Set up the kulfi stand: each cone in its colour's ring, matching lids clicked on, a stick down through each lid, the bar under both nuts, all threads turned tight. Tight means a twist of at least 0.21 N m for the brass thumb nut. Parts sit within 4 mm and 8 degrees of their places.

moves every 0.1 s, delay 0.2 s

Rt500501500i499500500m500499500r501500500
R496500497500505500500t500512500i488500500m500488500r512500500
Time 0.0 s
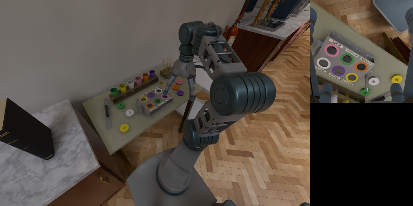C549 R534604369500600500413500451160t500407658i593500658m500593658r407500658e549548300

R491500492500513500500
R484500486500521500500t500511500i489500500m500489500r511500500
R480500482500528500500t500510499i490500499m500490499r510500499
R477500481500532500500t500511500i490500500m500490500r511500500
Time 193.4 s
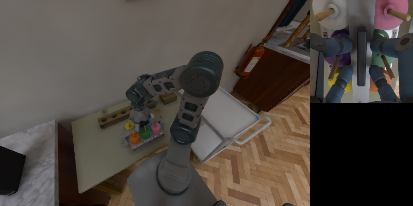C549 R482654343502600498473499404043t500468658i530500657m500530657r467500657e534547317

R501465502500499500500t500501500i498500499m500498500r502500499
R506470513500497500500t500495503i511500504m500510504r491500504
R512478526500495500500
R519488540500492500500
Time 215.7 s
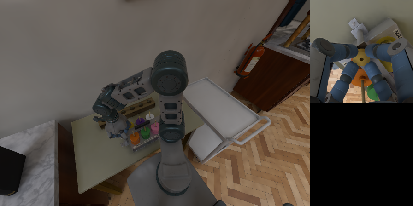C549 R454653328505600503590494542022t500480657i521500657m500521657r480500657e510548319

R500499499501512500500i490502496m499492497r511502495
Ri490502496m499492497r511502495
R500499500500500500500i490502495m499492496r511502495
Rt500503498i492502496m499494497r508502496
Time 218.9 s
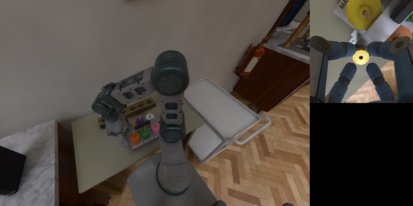C549 R455652328506600503559499419031t500475657i525500658m500525657r475500657e511548320

R500500500498466499500
hold
R500500500500498500500
hold
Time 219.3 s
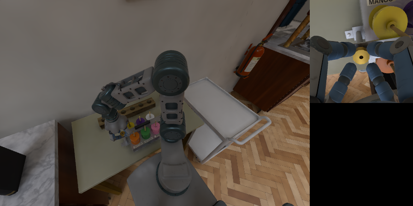C549 R454652328505600503592496460031t500475657i525500658m500525657r475500657e511548320

hold
R500503500t500504500i494500499m500496500r505500500
R500505500500504500500
R500503500501525501500m500496500
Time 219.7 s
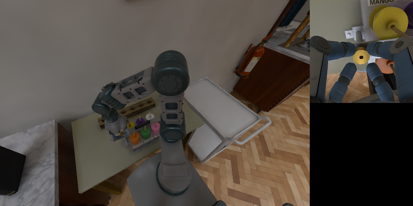C549 R454652328505600503592496460030t500476657i525500658m500524657r476500657e511548320

R500501500503547501500t500499500i501500500m500496500r505500500
R501500499503557501500t500499500i499500500m500499500r501500500
R500500499503558502500t500503499i494500498m500496498r505500498
R500500500503559502500t500507497i488500495m500492496r509500495
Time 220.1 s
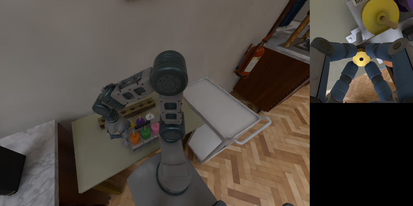C549 R454653328505600503555499417025t500477657i523500658m500521658r480500658e510548320

R501500500503559501500
R500500500503559501500e501504502
R501500500503559502500t500506498i491500496m500494497
R501500500503559502500
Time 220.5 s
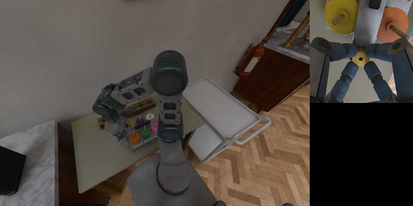C549 R455653328506600503471504404022t500478657i521500657m500520657r480500657e511548320

R500500500503559501500
R501499500503559501500
R501500500503559502500
R501500499503559502500
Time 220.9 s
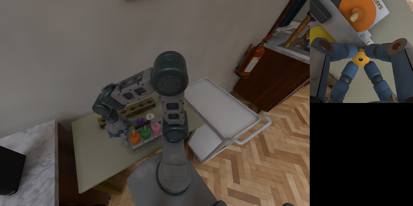C549 R454653328505600503408506462022t500479657i520500657m500520656r479500657e511548320

R501500499503559502500
R501500499503559501500
R501500499503559501500i492499497r510499496
R501500499503559502500
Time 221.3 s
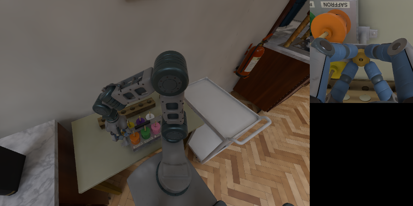C549 R454653328505600503412503547022t500479657i520500657m500520657r479500657e511548320

R501499499503559502500i492499496r510499495
R500500499503559501500
R500500499503559501500
R500500499504559502500
